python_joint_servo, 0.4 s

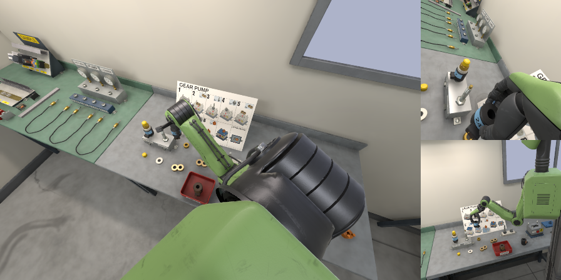R joints 12 9 117 -93 15, 514 -216 1097, 0 0 -100, 97 -24 0, 36, tips 15 22 124, 24 72 125, 6 73 125, -10 42 56. Torso joints 917. Head -43 58. Camera 102 -47 1658, 39 -36 -84, -68 -73 0
arm.servo_j([0.211, 0.154, 2.041, -1.626, 0.257])
arm.gripper.move(0.036)
arm.move_thumb(0.015, 0.022, 0.124)
arm.move_index(0.024, 0.072, 0.125)
arm.move_middle(0.006, 0.073, 0.125)
arm.move_ring(-0.010, 0.042, 0.056)
torso.move(0.917)
head.move(-0.750, 1.006)

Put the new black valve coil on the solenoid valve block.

arm.servo_j([0.210, 0.157, 2.044, -1.627, 0.260])
arm.gripper.move(0.021)
arm.move_thumb(0.017, 0.046, 0.117)
arm.move_index(0.023, 0.059, 0.122)
arm.move_middle(0.006, 0.060, 0.121)
head.move(-0.748, 1.006)
